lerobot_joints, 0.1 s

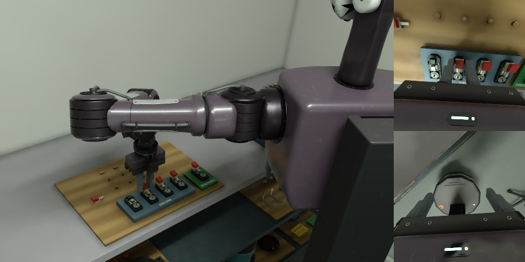R joints -4 2 -29 115 -1 -110 29, 370 -58 42, 0 0 -100, 0 -100 0, 110. L joints 80 93 -102 119 -70 -10 -34, 316 408 56, 0 0 -100, 52 -85 0, 23. Torso joints 746. Base. Camera -682 472 888, 83 -17 -53, -15 -99 8
{"right_j1.pos": -4.2, "right_j2.pos": 2.1, "right_j3.pos": -28.7, "right_j4.pos": 114.9, "right_j5.pos": -0.6, "right_j6.pos": -110.2, "right_j7.pos": 29.4, "right_grip.pos": 100, "left_j1.pos": 79.5, "left_j2.pos": 92.6, "left_j3.pos": -102.1, "left_j4.pos": 118.7, "left_j5.pos": -69.8, "left_j6.pos": -10.4, "left_j7.pos": -34.1, "left_grip.pos": 21, "t1.pos": 745.6, "forward.pos": 0.0, "left.pos": 0.0, "turn_left.pos": 0.0}

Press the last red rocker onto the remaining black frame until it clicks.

{"right_j1.pos": -4.3, "right_j2.pos": 2.1, "right_j3.pos": -28.7, "right_j4.pos": 114.9, "right_j5.pos": -0.6, "right_j6.pos": -110.1, "right_j7.pos": 29.4, "right_grip.pos": 100, "left_j1.pos": 81.2, "left_j2.pos": 94.1, "left_j3.pos": -99.4, "left_j4.pos": 120.4, "left_j5.pos": -73.9, "left_j6.pos": -8.7, "left_j7.pos": -32.4, "left_grip.pos": 21, "t1.pos": 745.6, "forward.pos": -0.1, "left.pos": 0.1, "turn_left.pos": 0.0}
